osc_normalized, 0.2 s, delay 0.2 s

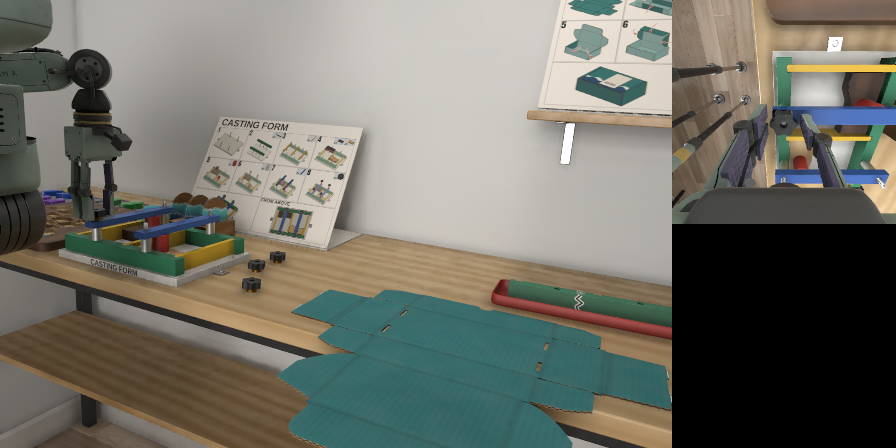R 489 103 957, 0 0 -100, 100 -1 0, 42. Base. Camera -207 -740 1173, 87 44 -22, 46 -89 6

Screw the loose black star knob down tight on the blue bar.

[-0.002, 0.000, 0.000, 0.000, 0.001, -0.493, 0.97, 0.000, 0.000, 0.000]
